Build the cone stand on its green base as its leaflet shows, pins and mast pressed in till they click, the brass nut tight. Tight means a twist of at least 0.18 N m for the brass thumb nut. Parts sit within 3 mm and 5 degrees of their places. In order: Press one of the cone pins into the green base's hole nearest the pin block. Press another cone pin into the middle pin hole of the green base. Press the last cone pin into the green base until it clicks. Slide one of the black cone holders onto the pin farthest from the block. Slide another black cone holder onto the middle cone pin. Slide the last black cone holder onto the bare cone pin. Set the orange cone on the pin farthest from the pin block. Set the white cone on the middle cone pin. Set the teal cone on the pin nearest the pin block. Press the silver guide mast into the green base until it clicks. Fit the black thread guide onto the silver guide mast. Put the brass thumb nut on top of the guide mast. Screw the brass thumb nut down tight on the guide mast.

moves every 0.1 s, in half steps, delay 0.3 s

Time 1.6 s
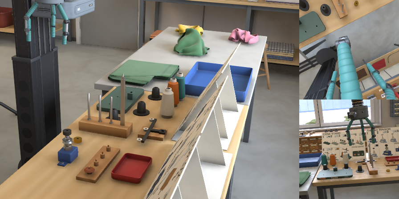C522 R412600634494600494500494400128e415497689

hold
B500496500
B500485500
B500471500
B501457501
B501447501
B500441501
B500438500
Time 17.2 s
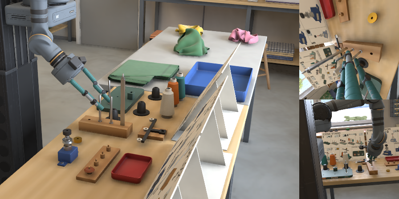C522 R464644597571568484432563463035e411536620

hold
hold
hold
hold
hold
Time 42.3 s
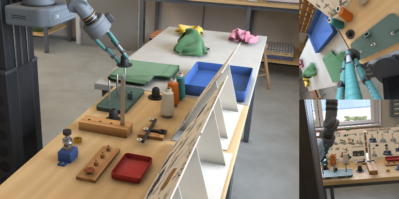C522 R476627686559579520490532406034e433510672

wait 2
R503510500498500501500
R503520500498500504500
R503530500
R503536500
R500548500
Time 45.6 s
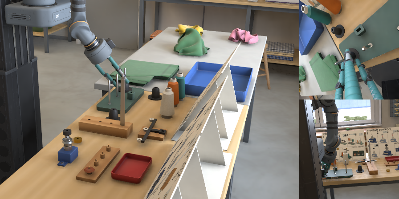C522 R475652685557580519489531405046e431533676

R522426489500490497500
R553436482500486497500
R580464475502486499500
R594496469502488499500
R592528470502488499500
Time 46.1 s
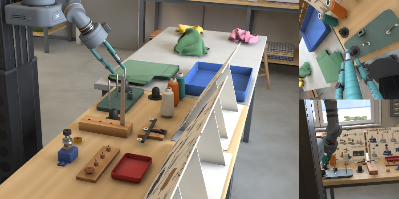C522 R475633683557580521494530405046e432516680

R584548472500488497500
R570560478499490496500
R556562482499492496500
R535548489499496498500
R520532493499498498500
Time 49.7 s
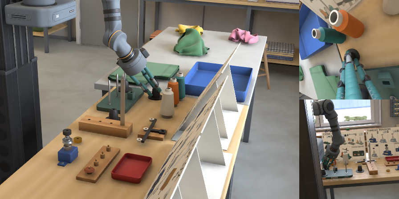C522 R511659677554579530509530405034e459546673

R457412489503514500500
R443408485502516499500
R429416481502518499500e438416510
R414442478503518500500
R400468471503518500500
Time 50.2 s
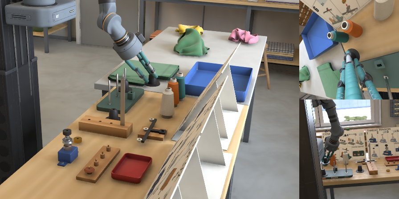C522 R503639675556579524501529404034e449524679

R399488469503518500500
R406498474503516500500
R429502481501512502500
R454502486
R479502494501502502500
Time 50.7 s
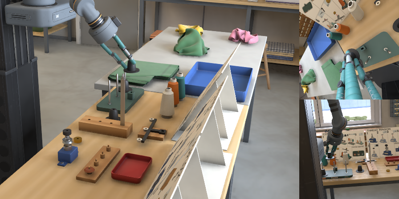C522 R479628668560578515484530406034e429514677

hold
hold
hold
hold
hold
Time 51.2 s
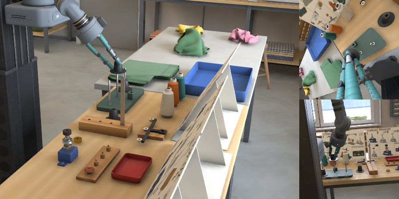C522 R471628666560579513480531407034e425514675

hold
R497508500498500501500
R497518500497500503500
R497528500497500503500
R500536500
R500550500
R500562500
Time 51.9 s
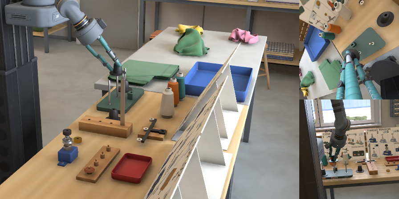C522 R470631666560580512480529406034e425516675

R500572500
R498574501
R497560500
R499540498
R499526498500502503500
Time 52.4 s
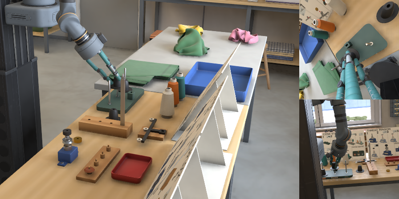C522 R470648666560579512480529406034e426532669

R499520498
hold
hold
hold
R500500500500500500500
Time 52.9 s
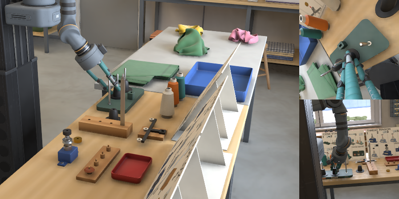C522 R470655666559580512479529407034e426538668

hold
hold
hold
R500500500500500500512
hold
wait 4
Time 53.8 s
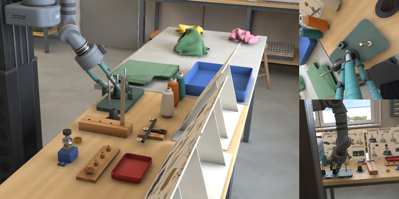C522 R470655666559580512479529407046e426538668

R493490498
R486480496
R476464494
R465454490500502500500
R450462477500508500500
R438476463502516499500
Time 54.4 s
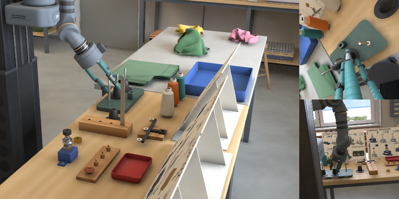C522 R468652666559580512479529407046e423534668

R436488441502524499500
R445498424502528499500
R470504408502532499500
R498506400502532499500
R525506401500530500500
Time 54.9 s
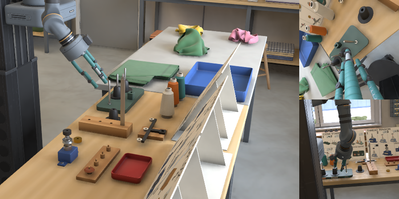C522 R454645656560580503466529410046e410529666

R540504404500530500500
R545504416497526500500
R544502427497522500500
R535502448499516498500
R522502466499510498500
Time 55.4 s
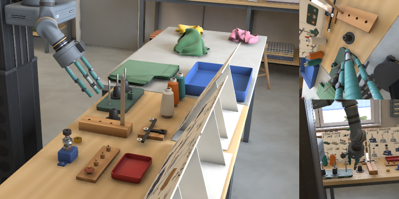C522 R456646630560579488443531424046e416533659

R510500484497506500500
R505498496
hold
hold
hold
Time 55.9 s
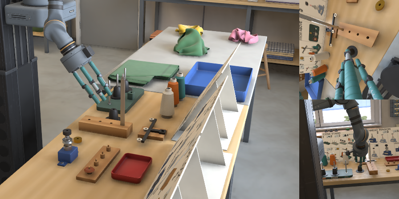C522 R462647620559579481436531430046e420535658

R504508499
R510518500
R518536500
R524546498
R525544495
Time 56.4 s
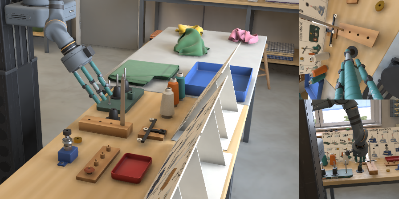C522 R463648620559579480436530430046e421536658

R522534495
R516526497
R510516497
R506508498
hold
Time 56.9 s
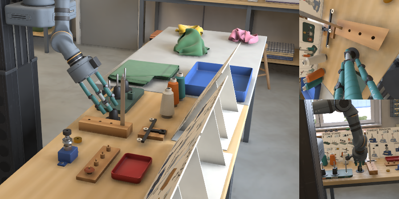C522 R469658619559579481436531429046e425546656

hold
R498500501501500502460
R500500500501500502460
R500500500500500500460
R499500498500500500462
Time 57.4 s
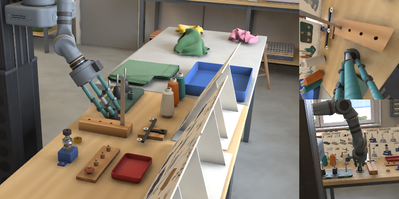C522 R470660618559579480436530430046e426547656

hold
R500500500
hold
hold
hold
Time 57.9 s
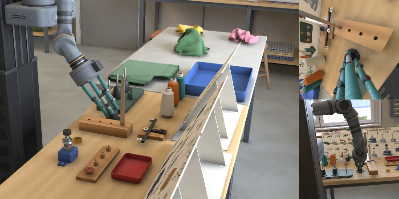C522 R470659618558579481436530430034e426547656

hold
R500488500
R500472500
R500456503500498500500
R499446508
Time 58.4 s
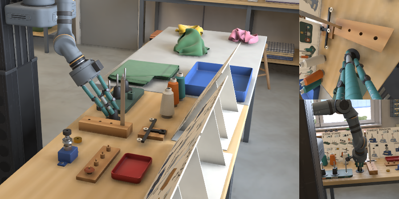C522 R470659618558579481436530430033e426546656

R497428515500494500500
R496412524502490499500e493418514
R494404531502486499500e491410518
R492404538502486499500e490410529
R488418557502486499500
